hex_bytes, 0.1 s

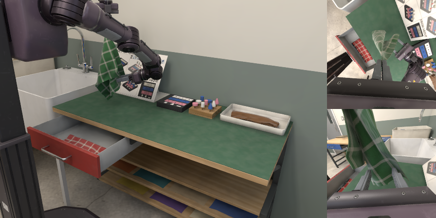R -228 412 1435, -95 24 17, 18 0 98, 52. L -280 142 1390, 0 100 0, 92 0 40, 2. Base. Camera 1404, 1 38 92, 100 -2 0

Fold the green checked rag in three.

800800800800800800866800800800800800800FFF800800800
